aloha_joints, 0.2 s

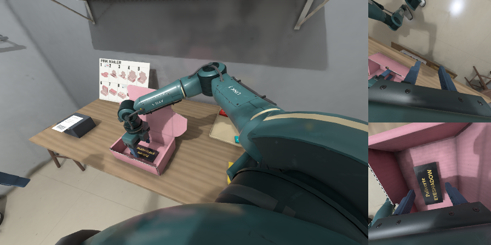R joints 93 30 -110 92 -89 71 33, 484 -130 49, 1 0 -100, 47 -88 0, 75. L joints 80 47 -71 92 95 -91 -3, 499 203 170, -2 -26 -97, 73 65 -19, 46. Torso joints 373. Base. Head -40 41. Camera 94 -54 509, 57 -48 -66, -64 -77 0
[1.394, 0.824, -1.248, 1.604, 1.659, -1.596, -0.056, 0.42, 1.617, 0.529, -1.922, 1.605, -1.547, 1.238, 0.573, 0.69, 0.373, 0.000, 0.000, 0.000, -0.699, 0.721]

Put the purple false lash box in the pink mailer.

[1.393, 0.823, -1.248, 1.603, 1.658, -1.595, -0.056, 0.42, 1.724, 0.561, -1.887, 1.661, -1.464, 1.326, 0.573, 0.69, 0.374, 0.000, 0.000, 0.000, -0.699, 0.721]
